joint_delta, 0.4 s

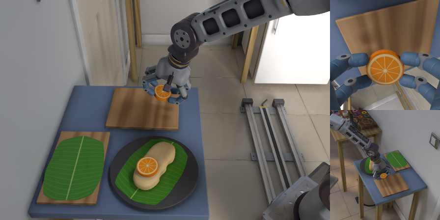R joints 77 12 115 1 32 -26, 442 -527 90, 9 -34 -94, 60 -73 32, 41, tips 18 -29 130, 18 29 130, -18 29 130, -18 -28 131. Torso joints 233. Base. Camera 888 32 697, -46 -56 -69, -77 63 0

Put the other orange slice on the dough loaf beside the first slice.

R399444576492498681497t500501500i500499500m500498500r500502499 B500500500
